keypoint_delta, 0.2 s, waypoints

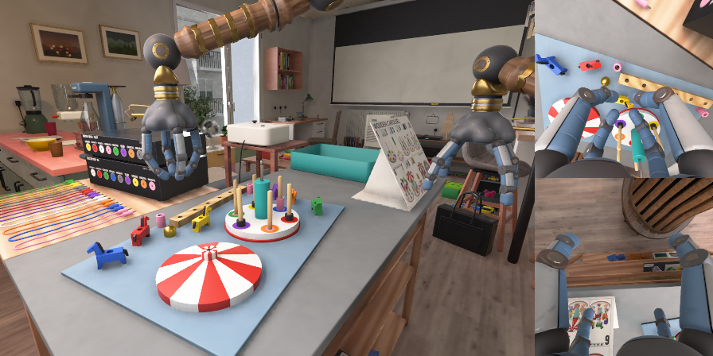R 517 215 682, 0 100 0, -100 0 -3, 195, tips 0 -110 179, 109 0 179, 0 109 179, -109 0 179. L -238 185 701, 1 100 -1, -55 1 83, 32, tips 0 26 179, 26 0 179, 0 -26 179, -27 0 179. Base. Camera 346, 0 28 96, 100 0 0

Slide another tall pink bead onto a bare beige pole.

R500500500500500500500500500 L464533491490498504502500501t500500500i500500500m501499500r500500500 B500500500
